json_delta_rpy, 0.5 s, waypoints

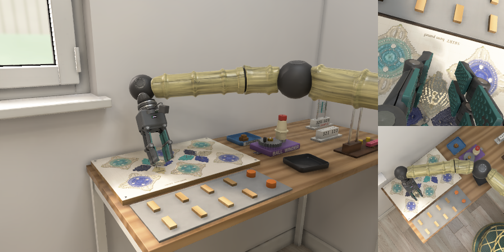R 886 -73 70, -50 27 -82, 48 88 0, 35. Base. Camera 388 571 390, 51 -82 -27, -85 -53 0

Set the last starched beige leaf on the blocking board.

{"arm": {"position": {"x": 1.8, "y": -3.1, "z": -8.5}, "rotation": {"roll": -0.2, "pitch": -0.1, "yaw": 3.4}, "grip": 0.28}, "base": {"forward": -0.2, "left": 0.0, "turn_left": 0.0}}
